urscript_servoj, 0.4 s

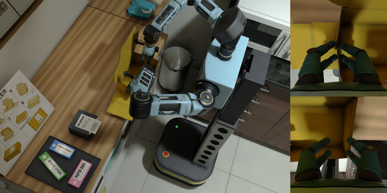R joints 102 32 -112 107 -85 72 -19, 433 -91 104, 0 -1 -100, 3 -100 1, 39, tips 19 -28 131, 19 27 132, -19 27 132, -19 -28 131. L joints 104 38 -124 122 -116 63 3, 445 123 70, 34 1 -94, 1 -100 0, 3, tips 19 4 128, 19 -15 132, -19 -10 127, -19 10 127. Torso joints 738. Base. Camera 132 992 1520, 13 -51 -85, -92 -38 8
servoj([1.7852, 0.5522, -1.9609, 1.8671, -1.4782, 1.2592, -0.3354]) # right
rq_move(165) # right
set_thumb([0.019, -0.028, 0.131]) # right
set_index([0.019, 0.027, 0.132]) # right
set_middle([-0.019, 0.027, 0.132]) # right
set_ring([-0.019, -0.028, 0.131]) # right
servoj([1.8195, 0.6556, -2.1588, 2.1290, -2.0298, 1.0910, 0.0570]) # left
rq_move(249) # left
set_thumb([0.019, 0.004, 0.128]) # left
set_index([0.019, -0.015, 0.132]) # left
set_middle([-0.019, -0.010, 0.127]) # left
set_ring([-0.019, 0.010, 0.127]) # left
set_torso([0.738])
set_base([0.000, 0.000, 0.0000])

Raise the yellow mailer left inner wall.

servoj([1.7734, 0.4135, -1.9172, 1.8167, -1.4535, 1.2748, -0.2467]) # right
rq_move(164) # right
set_thumb([0.019, -0.029, 0.131]) # right
set_index([0.019, 0.028, 0.131]) # right
set_middle([-0.019, 0.028, 0.131]) # right
servoj([1.9601, 0.8462, -2.0870, 2.1490, -1.6434, 1.1990, -0.2678]) # left
rq_move(186) # left
set_thumb([0.019, 0.022, 0.131]) # left
set_index([0.019, -0.024, 0.131]) # left
set_middle([-0.019, -0.022, 0.130]) # left
set_ring([-0.019, 0.022, 0.131]) # left
set_base([0.000, 0.000, 0.0001])
